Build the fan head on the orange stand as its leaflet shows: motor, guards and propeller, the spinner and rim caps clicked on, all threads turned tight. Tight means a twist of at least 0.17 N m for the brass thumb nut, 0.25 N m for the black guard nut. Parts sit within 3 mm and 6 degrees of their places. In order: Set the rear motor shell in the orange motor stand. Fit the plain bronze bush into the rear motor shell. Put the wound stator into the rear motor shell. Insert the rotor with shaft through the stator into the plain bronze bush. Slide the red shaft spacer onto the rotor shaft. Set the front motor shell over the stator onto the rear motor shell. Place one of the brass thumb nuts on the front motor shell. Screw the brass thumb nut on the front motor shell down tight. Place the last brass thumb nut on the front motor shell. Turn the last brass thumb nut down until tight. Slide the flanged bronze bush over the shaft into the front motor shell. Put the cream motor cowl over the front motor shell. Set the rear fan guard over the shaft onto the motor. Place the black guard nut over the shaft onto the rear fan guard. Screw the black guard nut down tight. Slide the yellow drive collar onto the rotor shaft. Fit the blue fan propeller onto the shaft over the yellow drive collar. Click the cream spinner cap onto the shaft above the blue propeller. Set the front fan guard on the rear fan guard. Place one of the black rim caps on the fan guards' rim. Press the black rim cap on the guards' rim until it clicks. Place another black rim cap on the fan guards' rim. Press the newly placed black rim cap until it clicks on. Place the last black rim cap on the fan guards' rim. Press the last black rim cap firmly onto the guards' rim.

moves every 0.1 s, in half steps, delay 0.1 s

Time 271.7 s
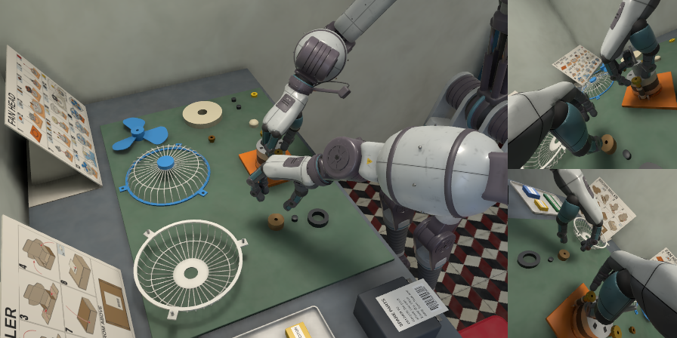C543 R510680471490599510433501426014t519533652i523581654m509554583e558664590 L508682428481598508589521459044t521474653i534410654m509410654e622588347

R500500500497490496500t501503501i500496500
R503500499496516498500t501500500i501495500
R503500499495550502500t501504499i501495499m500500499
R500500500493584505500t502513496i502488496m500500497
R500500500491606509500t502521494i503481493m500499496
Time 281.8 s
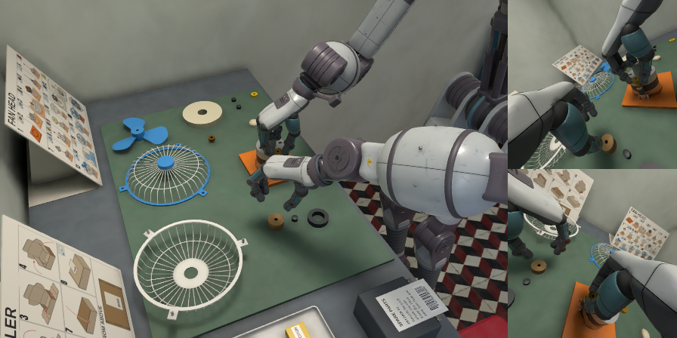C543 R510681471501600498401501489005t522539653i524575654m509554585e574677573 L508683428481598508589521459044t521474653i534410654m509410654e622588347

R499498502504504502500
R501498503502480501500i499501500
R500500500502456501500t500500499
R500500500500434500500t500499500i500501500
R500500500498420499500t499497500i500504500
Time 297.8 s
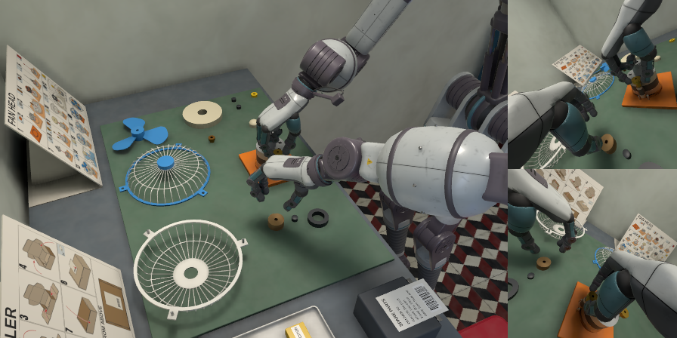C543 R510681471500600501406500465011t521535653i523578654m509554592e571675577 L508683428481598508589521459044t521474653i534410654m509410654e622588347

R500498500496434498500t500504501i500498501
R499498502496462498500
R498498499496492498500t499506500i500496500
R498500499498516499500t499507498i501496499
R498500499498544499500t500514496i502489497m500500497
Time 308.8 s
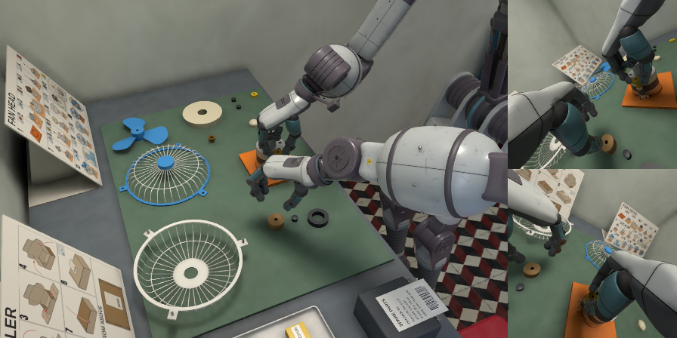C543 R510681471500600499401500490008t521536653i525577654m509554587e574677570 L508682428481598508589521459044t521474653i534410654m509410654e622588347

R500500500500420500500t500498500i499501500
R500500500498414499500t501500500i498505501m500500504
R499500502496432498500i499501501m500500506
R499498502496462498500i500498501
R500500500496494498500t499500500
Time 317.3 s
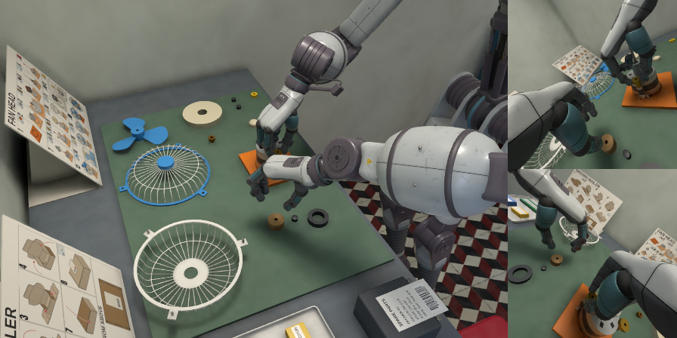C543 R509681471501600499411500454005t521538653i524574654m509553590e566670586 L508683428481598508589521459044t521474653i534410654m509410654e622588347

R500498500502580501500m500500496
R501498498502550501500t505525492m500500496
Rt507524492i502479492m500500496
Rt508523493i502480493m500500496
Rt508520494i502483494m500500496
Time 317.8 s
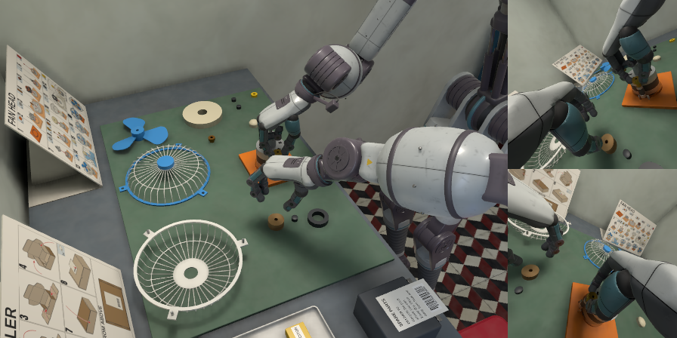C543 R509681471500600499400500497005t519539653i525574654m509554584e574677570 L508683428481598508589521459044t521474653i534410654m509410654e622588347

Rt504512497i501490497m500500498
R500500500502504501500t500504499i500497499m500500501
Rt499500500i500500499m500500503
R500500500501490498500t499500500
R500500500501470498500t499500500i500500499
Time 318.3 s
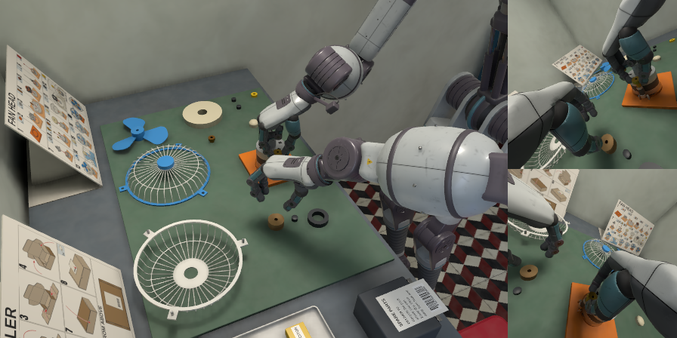C543 R510681471500600500400500498007t519537653i524576654m509554583e574677569 L508683428481598508589521459044t521474653i534410654m509410654e622588347

R499498502500444500500t500499499i500501500e471474571
R499500502498426499500t500497499i500502500
R499500502498416499500t500496499i500504500
R500500500496422498500t502500500i499502501m499501509
R500500500496446498500t502500501i499499501
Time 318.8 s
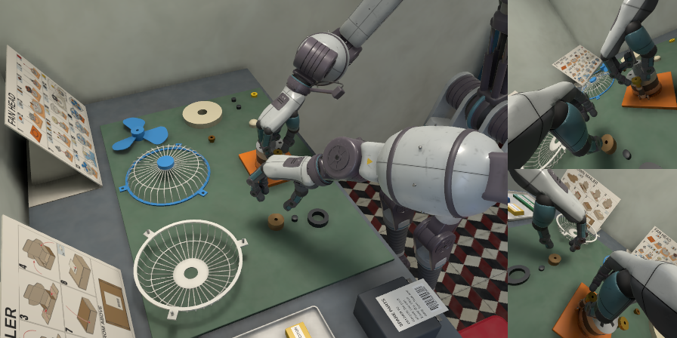C543 R509681471500600502417500445013t519533652i524579654m509554584e566671584 L508682429481598508589521459044t521474653i534410654m509410654e622588347

Rt502500501i499498501
R500500500496506498500i500496500
R500502500498530499500t501511498i501491497m500500499
R500502500498556499500t502521495i503482494m500499496
R500502500500576500500t504527492i504477491e538542425
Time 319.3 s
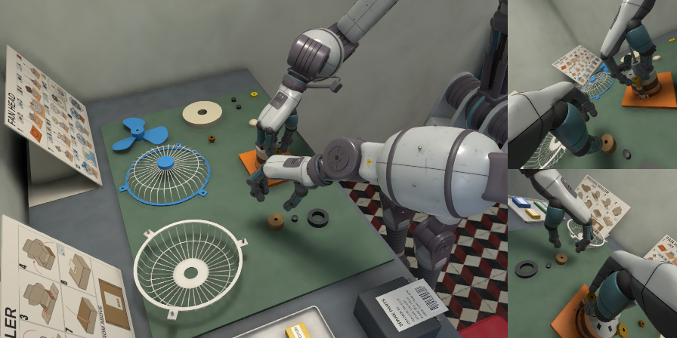C543 R509681471501600500418500442008t520536653i524574654m508555592e564668589 L508683428481598508589521459044t521474653i534410654m509410654e622588347

R501500498502586501500i504479492m500500496
R501500498504580502500t503517495i503485495
R501500498502554501500t501505499i501496499m500500501
Rt501499500i499500500
R500500500504492502500t501498500i499501500m500500502
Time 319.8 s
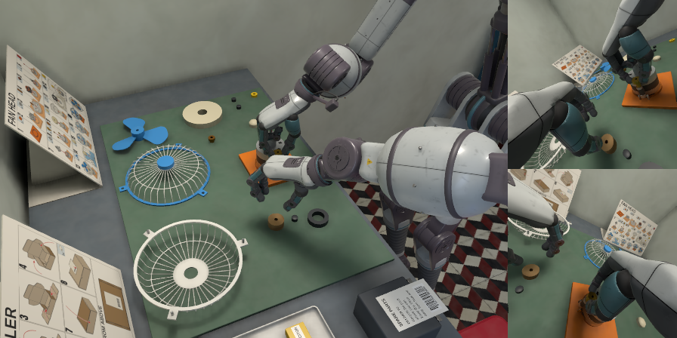C543 R509681471501600498400501498007t518537653i525574654m508554588e573677570 L508683428481598508589521459044t521474653i534410654m509410654e622588347

R500500500502470501500m500500501
R500500500500446500500t501499500i499501499
R500500500500426500500t501498500i500502499e461462590
R497500501498416499500i500502500
R499500502496422498500t502502500i499505501m500500503
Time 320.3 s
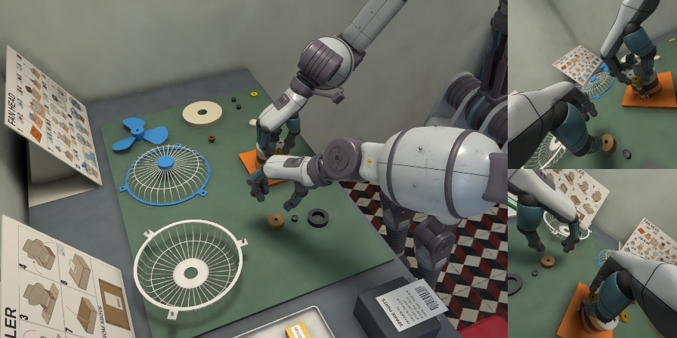C543 R509681471500600501409500458011t520534653i524577653m508554590e568673580 L508683428481598508589521459044t521474653i534410654m509410654e622588347

R499500502496448498500t502505500i499505501
Rt501501500i499502500
R498500499498506499500t500511498i501490498m500500499
R498500499498528499500t500520494i503481494m500499496
R500500500498554499500t501525492i504477493
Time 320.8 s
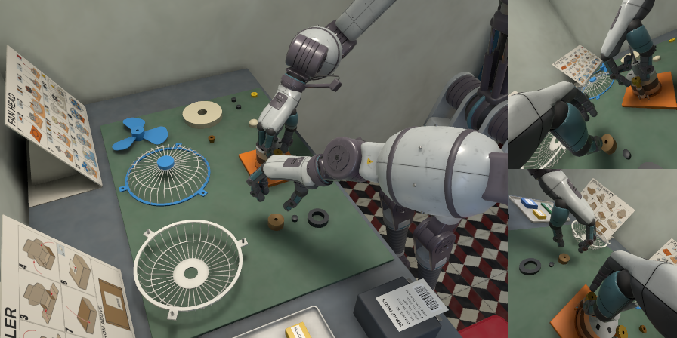C543 R509681471500600500423500436008t523536653i524576653m508554592e562667591 L508683428481598508589521459044t521474653i534410654m509410654e622588347

R498498499500576500500m500500496
R498498499502586501500t503524492m500500496
R500498500504580502500m500500496e531534408
R500498500504550502500i502482493m500500496
Rt505524492i503480492m500500496
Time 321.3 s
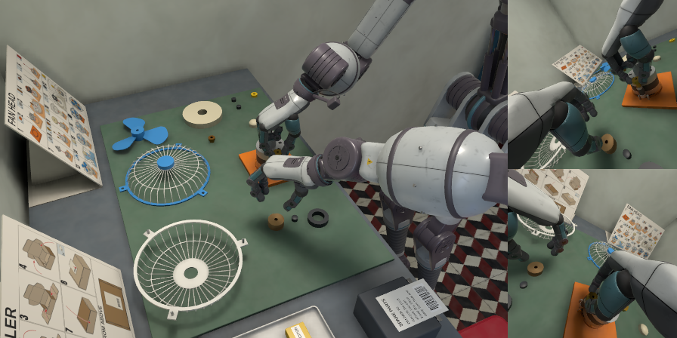C543 R510681471501600498400501493004t521539652i525574654m508553585e572676573 L508682428481598508589521459044t521474653i534410654m509410654e622588347

R499498502502504501500
Rm500500497
Rt503517495i501486495
R499500502502504501500t501505499i500496499m500500501
R499500502500502500500t499500500i499500500
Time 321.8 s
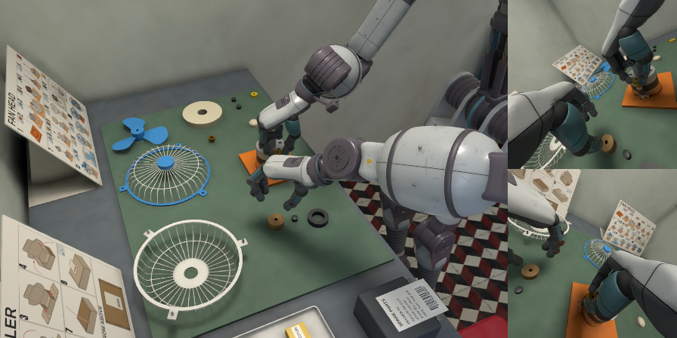C543 R509681471500600499400500497004t521539653i525574653m508554581e573677569 L508682428481598508589521459044t521474653i534410654m509410654e622588347

R499500502500490500500t499500500i500501500
R499500502500470500500t500500499
R499500502500444500500t500500499i500501500
R499500502500426500500t500498500i500502500
R499500502498416499500t499498500e454452598
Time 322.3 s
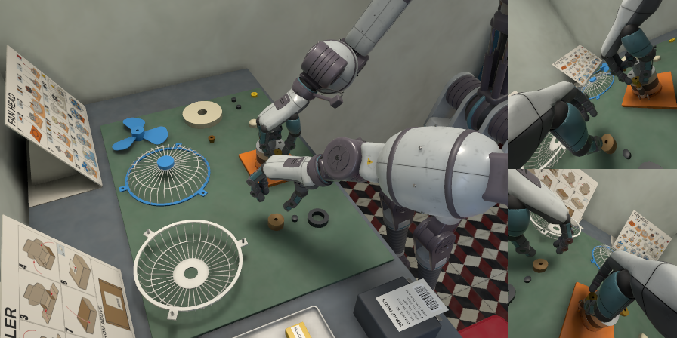C543 R509681471500600501404500471008t522536653i525576654m508554583e571675575 L508683428481598508589521459044t521474653i534410654m509410654e622588347

R499500502496422498500i499502501m500501510
R499500502496446498500i499500501
Rt500500501i499498501m500501508
R500500500496506498500t499501500i499500500
R498500499498530499500t499509498i501494498m500500499
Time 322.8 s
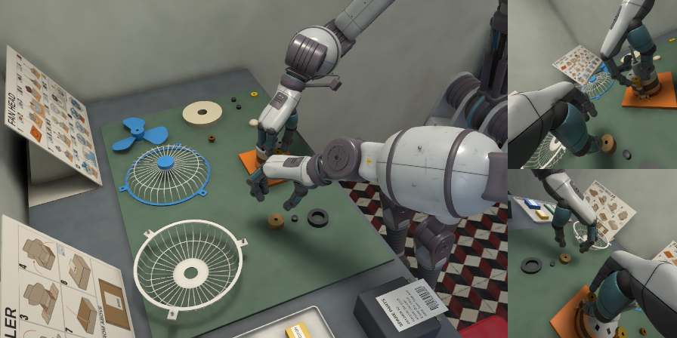C543 R509681471500600500426500432012t523534653i523577655m509554592e562666591 L508683428481598508589521459044t521474653i534410654m509410654e622588347

R500500500500554500500t500519495i502485495m500500496
R500500500500574500500t502526492i504477491
R500498500502584501500t503525492m500500496e539544405
R500498500502580501500t503517495i502485495
R500498500504554502500t502505499i501496499m500500501
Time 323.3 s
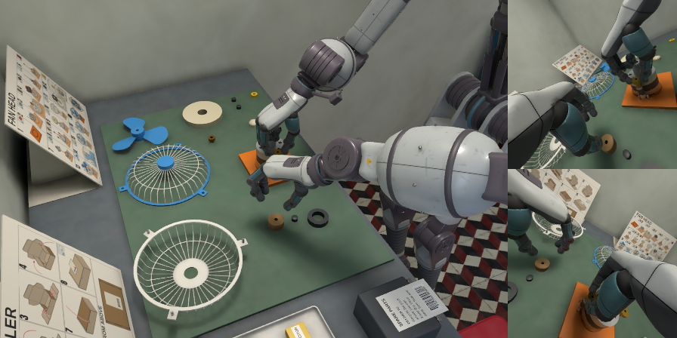C543 R509681471501600499402501482006t519538652i524573654m509555588e570675578 L508683428481598508589521459044t521474653i534410654m509410654e622588347

R500498500t502499500i500501500
R500498500502494501500t502498500i500501500m500500502
R500500500502470501500
R500500500500444500500t502499500i500501500e470474568
R500500500500426500500t501499500i499501500
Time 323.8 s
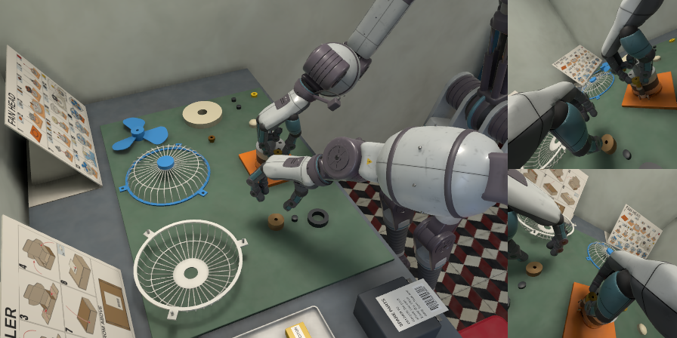C543 R509681471500600500401500484009t520535652i524576654m509555590e572676572 L508682428481598508589521459044t521474653i534410654m509410654e622588347

R499500502498416499500t501499500i500501500
R500500500498422499500t501501501i500501501m500500503
R499498502496448498500t501504501i500498501
Rt500505499i500497499
R500500500496506498500t500515496i502487496m500500497
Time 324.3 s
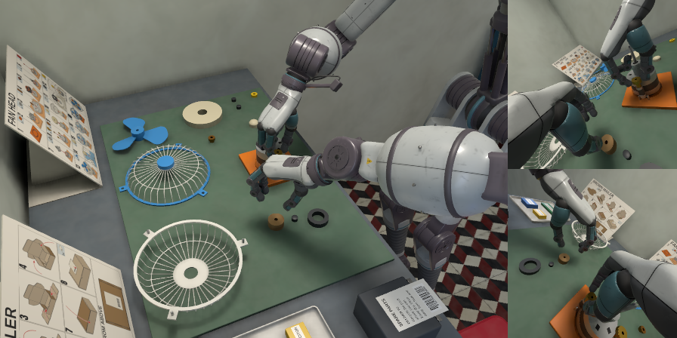C543 R509681471500600501426500433010t523535654i524576655m509554592e562667590 L508682429481598508589521459044t521474653i534410654m509410654e622588347

R498500499498528499500t501523492i504480492
R498500499500554500500t501524492i504480492m500500496
R497500501500574500500t502525492i503479492m500500496e536540424
R500498500502586501500m500500496
R499498502502580501500m500500496
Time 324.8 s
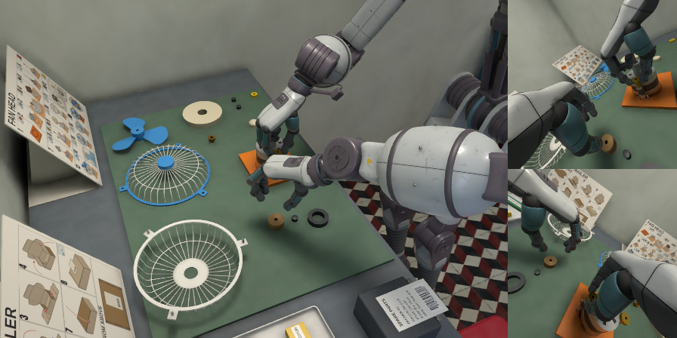C543 R509681471501600498406501467005t520538652i525573653m509555587e568672582 L508682428481598508589521459044t521474653i534410654m509410654e622588347

R499500502504550502500t506521494i503483494m500500496
R499500502504520502500t506523492i503480492m500500496
Rt506516495i502487495m500500496
Rt506518495i502485495m500500496
Rt504514496i502489496m500500498
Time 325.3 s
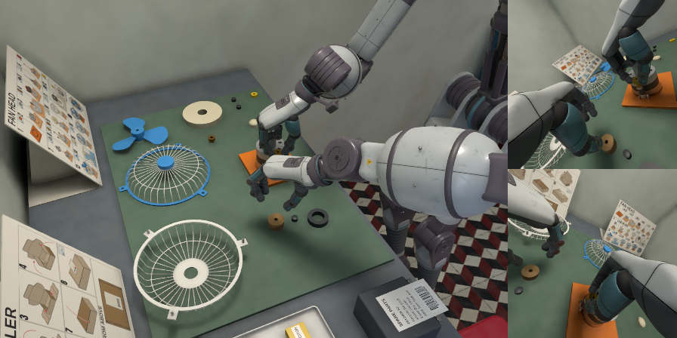C543 R509681471500600499400500497005t521538652i524573654m509555581e573677569 L508682428481598508589521459044t521474653i534410654m509410654e622588347

R499498502502502501500t500504499i500496499m500500501
Rt498500500i499500500m500500503
R500500500500490500500t499500500i499500500
R502500501500470500500t500500499i500501500
R501500503500444500500e473474572
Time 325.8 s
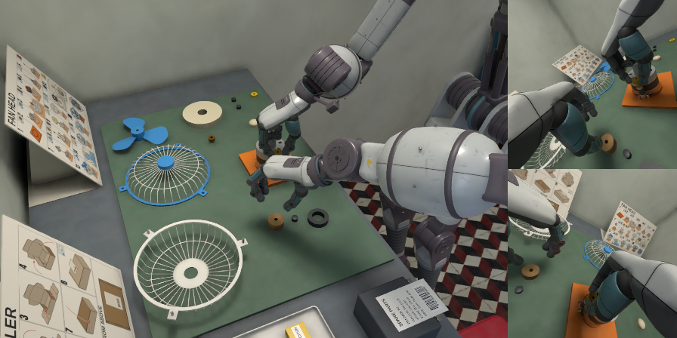C543 R509681470500600500400500493008t520536653i524574654m509555582e573677570 L508683428481598508589521459044t521474653i534410654m509410654e622588347

R499500502498426499500t500497499i500503499
R499500502499416497500t499497500i499503499
R500500500497420496500t500499501i499501501m500500511
R500498500496446498500t500499501i499501502
R500500500496476498500t501499501i500499501
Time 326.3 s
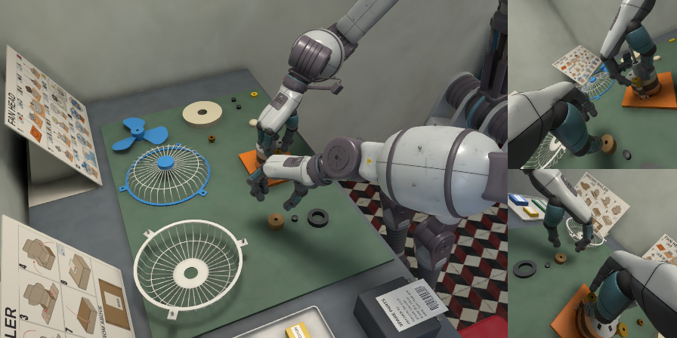C543 R509681471500600501423501436012t521533653i523578654m509554588e563668588 L508682429481598508589521459044t521474653i534410654m509410654e622588347

R503500499496506498500t501502500
R500500500498528499500t501513498i501490497m500500498
R502502501500554500500t502522494i503481493m500499496
R500500500500574500500t503526492i504477491e538542425
R501500498502586501500m500500496
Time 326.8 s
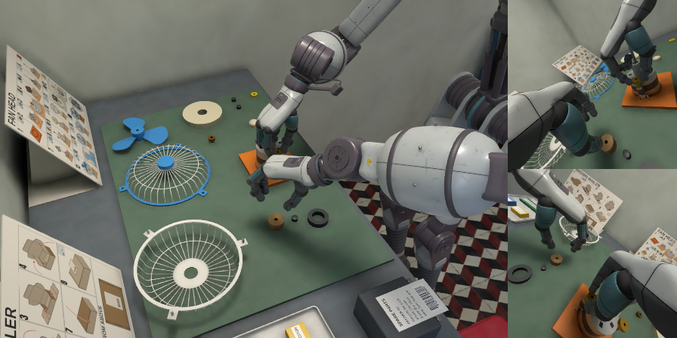C543 R509681471501600499411501454006t520537653i524573654m509554590e565670586 L508683428481598508589521459044t521474653i534410654m509410654e622588347

R501498498504580502500t504517495i503485495m500500498
R501498498504554502500t503505499i501496499m500500501
Rt503499500i499501500
R500498500502494501500t504499500i499501500m500500502
R500500500502470501500t503499500i499501500e484486539
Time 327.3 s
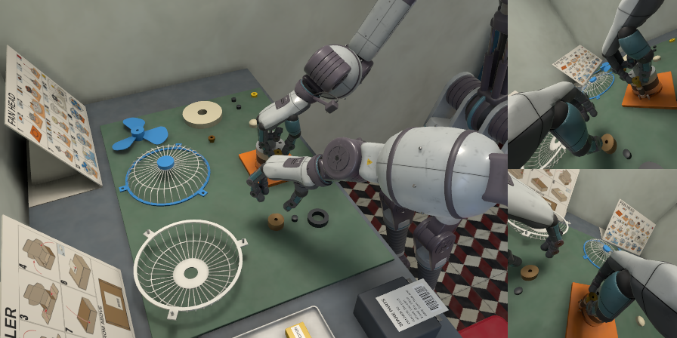C543 R509681471501600499400501498008t517536652i524575654m509554589e573677569 L508682428481598508589521459044t521474653i534410654m509410654e622588347

R499500502500444500500t502499500i500501500
R499500502500426500500t501498500i500502500
R499502502498416499500
R500500500498420499500t502499501i500501501m500500503e455448589
R499498502496446498500t502505500i500498500
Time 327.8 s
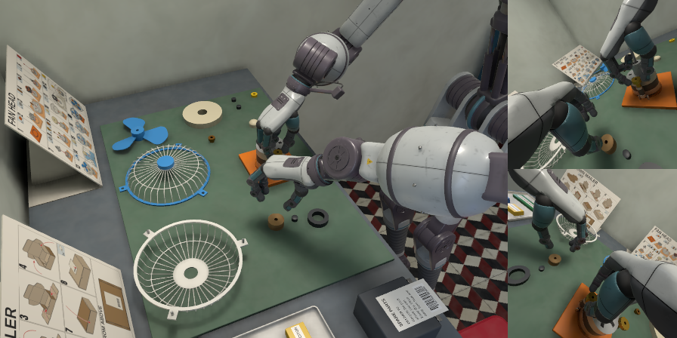C543 R509681471500600501416501445011t520534653i524577654m509554590e566671584 L508683428481598508589521459044t521474653i534410654m509410654e622588347

Rt502515497i501488496m500500499
R503502499496506498500t501525493i503479492m500500496
R501500498498528499500t502526492i504478492
R498500499500554500500t501518495i502485495m500500496
R497500501500576500500t503519495i502484495m500500496
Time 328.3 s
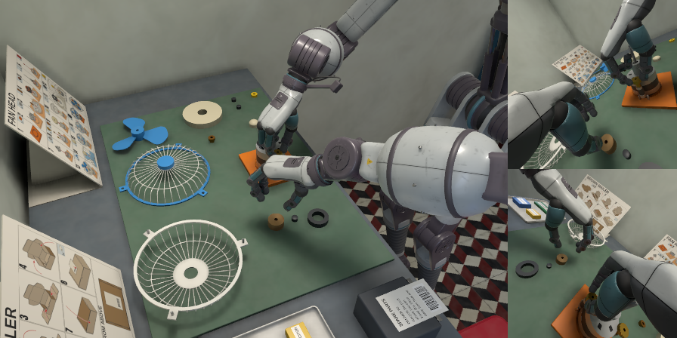C543 R509681471501600500418501442006t520538653i524574654m509554588e563667590 L508683428481598508589521459044t521474653i534410654m509410654e622588347

R500500500502586501500t505522493i503482493m500500496
R500500500502580501500t507524492i503480492m500500496
R500500500504550502500t509524492m500500496e514520440
R500498500504520502500t511523493m500500496
Rt512523493
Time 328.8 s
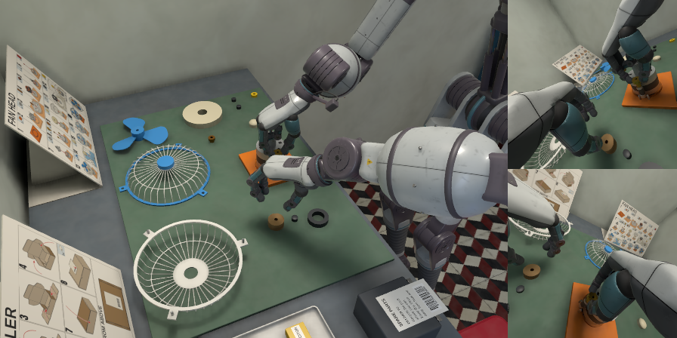C543 R509681471501600499400501496005t515539652i524573653m509554582e573677570 L508683428481598508589521459044t521474653i534410654m509410654e622588347

Rm500501498
Rt509517495i502486495
R500500500500504500500t502505499i501496499m500500501
Rt499500500i500501500
R500500500500490500500t499500500
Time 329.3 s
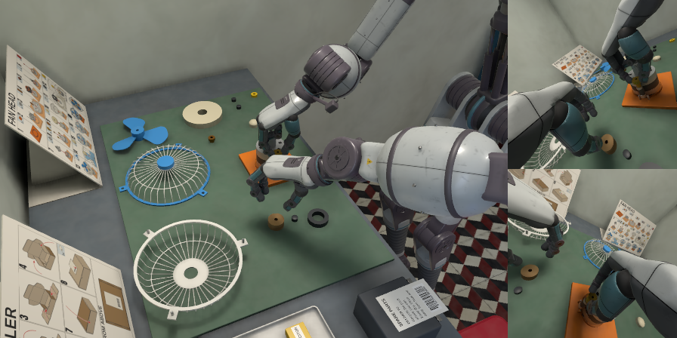C543 R509681471501600499400501498006t515537652i524574654m509555580e572677570 L508682428481598508589521459044t521474653i534410654m509410654e622588347

R500500500500470500500t500499500
R500500500500446500500i500501500
R499500502500426500500t501497500i499503500e465462588
R499502502498416499500
R499500502496422498500t507506500i500499500m499500512
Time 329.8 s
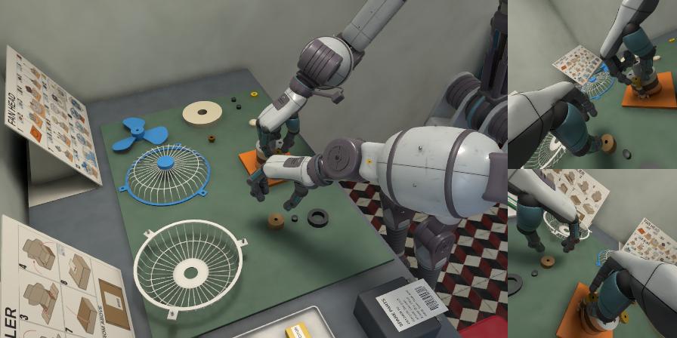C543 R509681471500600501409500457011t515534653i524577654m509555581e568673580 L508682428481598508589521459044t521474653i534410654m509410654e622588347

R500500500496448498500t507517497i502488497m500500509
Rt507526493i504479493m500500503
R498502499496506498500t504527492i503480493m500500496
R499502497498528499500i503480493
R499502497500554500500m500500496
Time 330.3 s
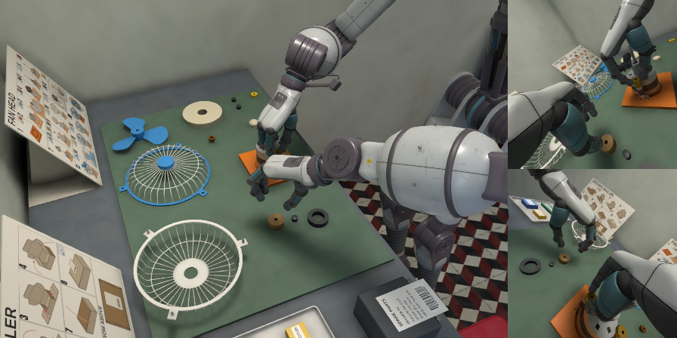C543 R509681471501600500423501436006t519537653i524573653m509554586e562666591 L508683429481598508589521459044t521474653i534410654m509410654e622588347

R498500499499576502500t506526492m500500496e538544425
R498500499499586502500t508526492m500500496
R497500501502582501500t507518495i502487495m500500498
R499500502504556502500t503505499i500496499m500500501
Rt500498500i500501500m500500503
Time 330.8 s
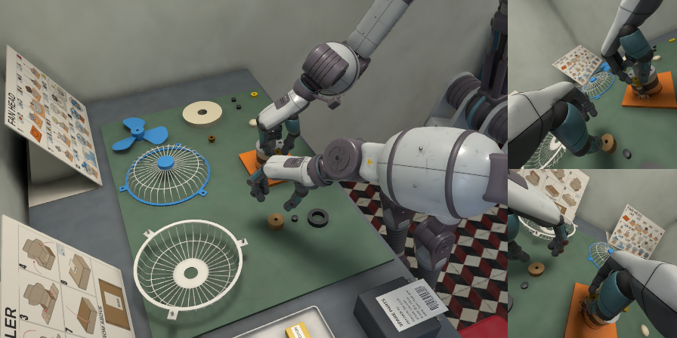C543 R510681470501600498400501493004t516539653i525573653m509554581e572676573 L508682428481598508589521459044t521474653i534410654m509410654e622588346

R498500504502492501500i499501500
R498500504502470501500t501499500i499501500
R499500502500444500500t501499500i500501500e472474569
R500502500500426500500t500497500i500504500
R500500500498416499500t499497500
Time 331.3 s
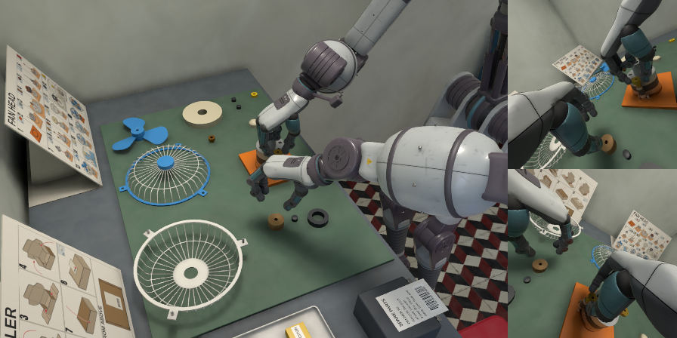C543 R509681471500600500404500472010t517534653i525575654m509554584e570675576 L508682428481598508589521459044t521474653i534410654m509410654e622588347

R500500500498420499500t505502500i499502501m500500509
R500498500496446498500t505502500
Ri499499501
R500500500496506498500i499501500
R498500499498528499500t500513497i501491497m500500498
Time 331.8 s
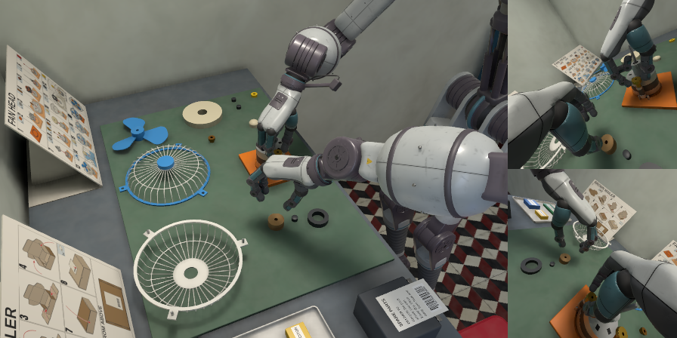C543 R509681471500600500426500433013t522533653i524578655m509554593e561666591 L508683428481598508589521459044t521474653i534410654m509410654e622588347

R500500500500554500500t501522494i503482494m500499496e528532452
R500500500500574500500t502527492i504477492
R499498497502584501500m500500496
R500498500502580501500t505524493m500500496
R500498500504550502500m500500496
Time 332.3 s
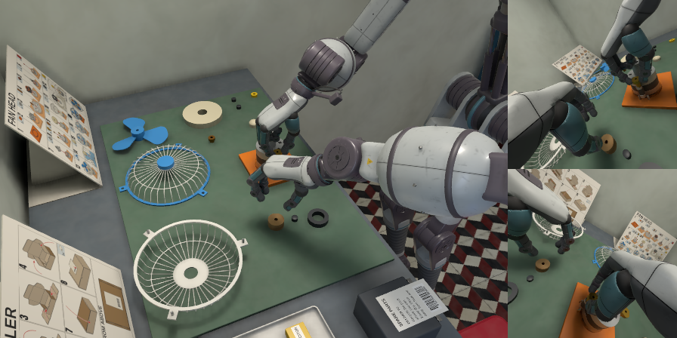C543 R509681470501600498402501482004t518538652i525572653m509554588e570674577 L508682428481598508589521459044t521474653i534410654m509410654e622588347

R499500502504520502500m500500496
Rt508523493m500500496
hold
Rt506517495i501487495m500500498
R499500502500504500500t501505499i500496499m500500501
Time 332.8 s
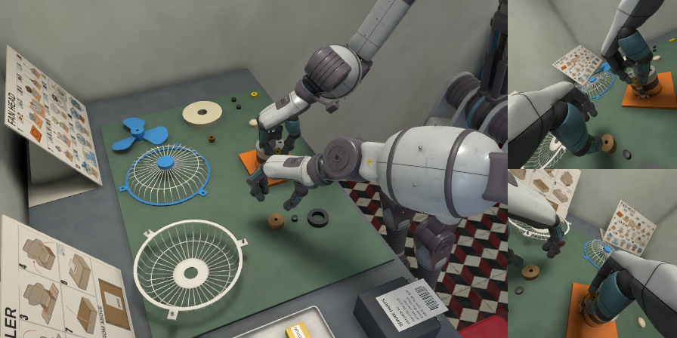C543 R509681470500600499400500497004t517538653i525572653m509554582e573677569 L508682428481598508589521459044t521474653i534410654m509410654e622588347

R498500504500502500500t500499500i500501500m500500502
R500500504500490500500
R500500504500470500500e483484541
R499500502500444500500t500500499i500501500
R499500502500424500500t500498500i500503500
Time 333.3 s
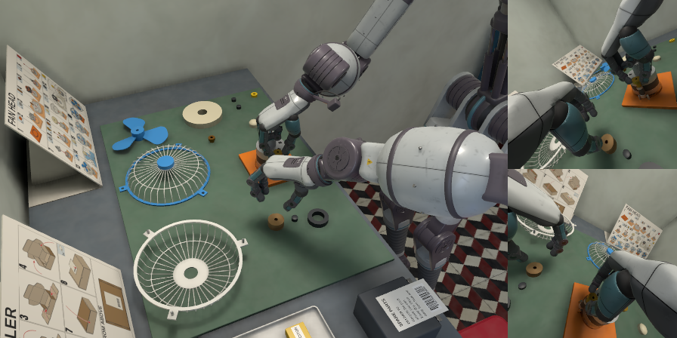C543 R509681471500600500401500485008t518536653i525574654m509554584e572676572 L508682428481598508589521459044t521474653i534410654m509410654e622588347

R499502502498416499500t499498500
R500500500498422499500t503501500i498503501m500501509
R500498500496446498500i498500501
Ri499499501
R500500500496504498500t500504500i500501500e501500503
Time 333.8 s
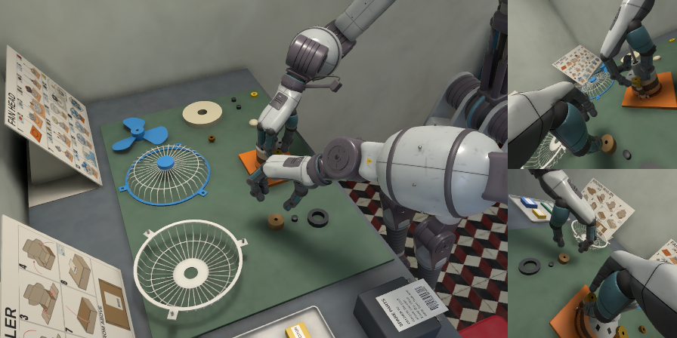C543 R509681471500600501426501433013t522533653i523577655m509554592e562666590 L508682428481598508589521459044t521474653i534410654m509410654e622588347

R498500499498528499500t500514497i502491497m500500498e513514480
R500500500500554500500t501523494i503482494m500499496
R500500500500574500500t502527492i504478492
R499500497502584501500t503526492m500500496
R499498497504580502500t503518495i501486495m500500498
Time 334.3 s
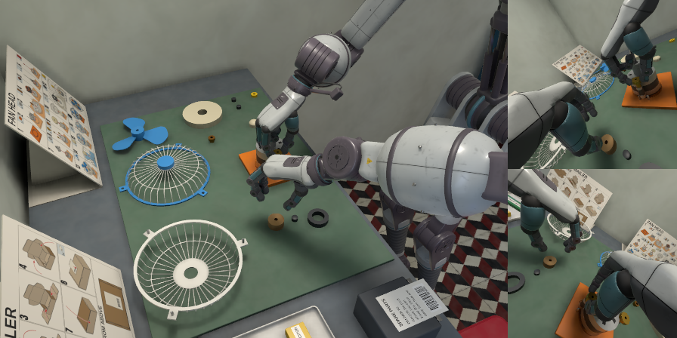C543 R509681471501600498405501467005t519537653i526573654m509554589e567672583 L508682429481598508589521459044t521474653i534410654m509410654e622588347

R498498499504554502500t502504499i499497499m500500501
Rt503498500i499502500
R498500504502492501500t503498500m500500502
R501500503502470501500t503499500i500502500e481486540
R501500503502444501500t501499500i499502500
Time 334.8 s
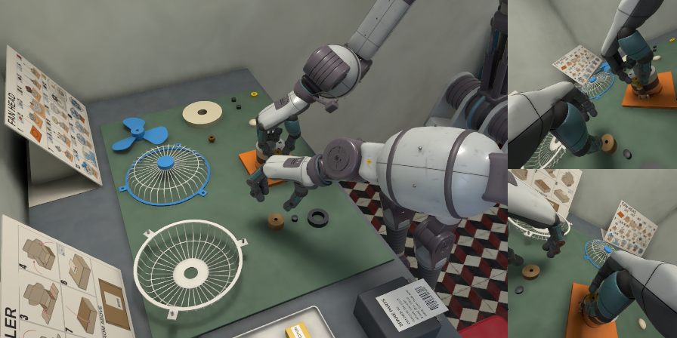C543 R509681471501600499400501493009t520535653i525574654m509554590e573677570 L508682428481598508589521459044t521474653i534410654m509410654e622588347

R500500500500426500500t500498500i499502500
R500500500498416499500t500498500i499502500
R500500500496420498500t501500500i499503501m500500503
R499498502496446498500i500500501
R500498500496476498500i500499501
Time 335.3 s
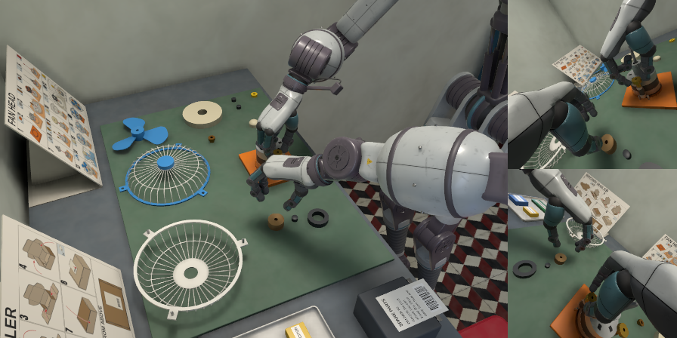C543 R509681471500600501423500436013t522532653i524578654m509554591e563668588 L508682428481598508589521459044t521474653i534410654m509410654e622588347

R501500498498506499500i500497500e501500503
R501500498498528499500t499511498i501492498m500500499e515516481
R501500498498554499500t500521495i502484494m500500496
R500500500500574500500t502527492i504479492
R501500498502584501500m500500496
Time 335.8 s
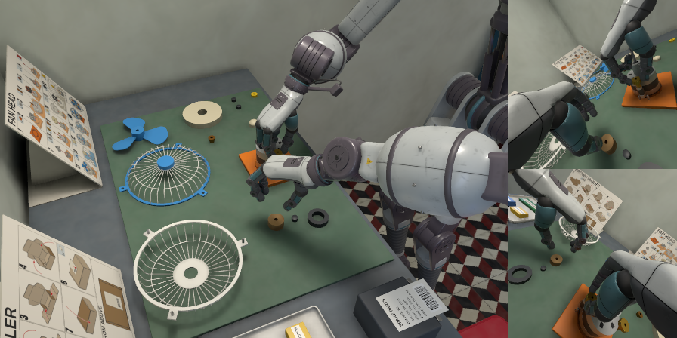C543 R509681471501600499411500454007t520536653i524573653m509554590e565669587 L508683429481598508589521459044t521474653i534410654m509410654e622588347

R500500500504580502500t505526492m500500496
R500498500504550502500i502481492m500500496
R499498502504520502500t507523493m500500496
Rt508519494i501484494m500500496
Rt510522493i503483493m500500496
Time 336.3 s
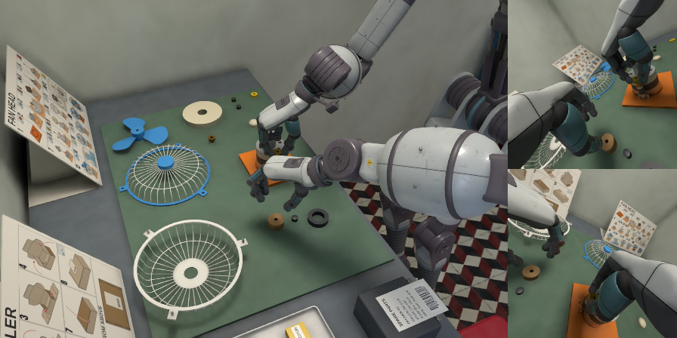C543 R509681470500600499400500497004t517538652i524571653m509554584e573677569 L508683428481598508589521459044t521474653i534410654m509410654e622588347

Rt507517495i502487495m500500498
R499500502500504500500t501505499i501496499m500500501e495498502
R499500502500502500500t498500500i499500500m500500503
R498500504500490500500t499499500i499500500
R500500504500470500500i499501500
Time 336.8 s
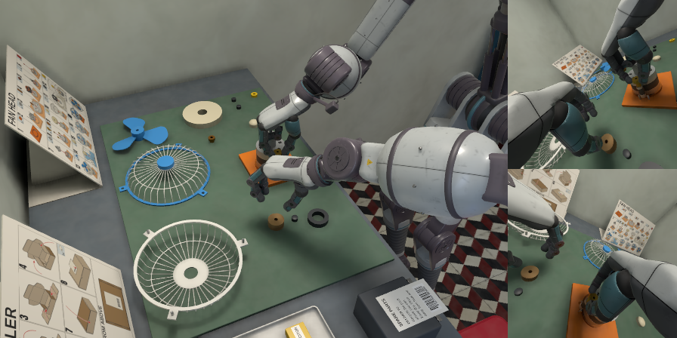C543 R509681470500600499400500497007t517536653i525573654m509554583e572677569 L508683428481598508589521459044t521474653i534410654m509410654e622588347

R500500504500446500500t500500499
R501500503500426500500t499498499i499503499
R499500502498416499500i500503499
R499500502498420499500t504505500i500500501m499500508
R497498501496444498500t505516498i501489498m500500505
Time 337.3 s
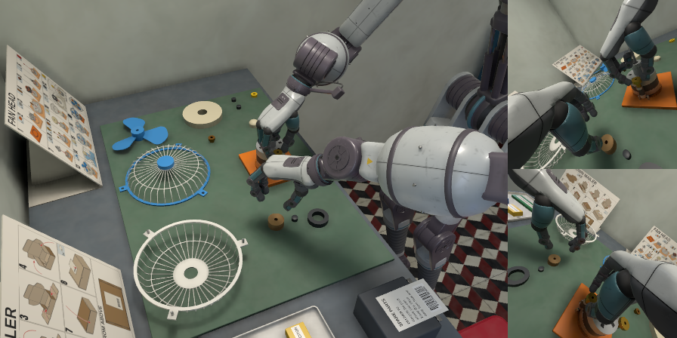C543 R509681471500600501416500446011t517533652i524576653m509554584e565670585 L508682429481598508589521459044t521474653i534410654m509410654e622588347

Rt505524494i503480494m500501500
R501500498496506498500t504526492i504479492m500500496
R502500496498528499500t503526492m500500496
R502500496500554500500m500500496e527532449
R499500497500574500500m500500496
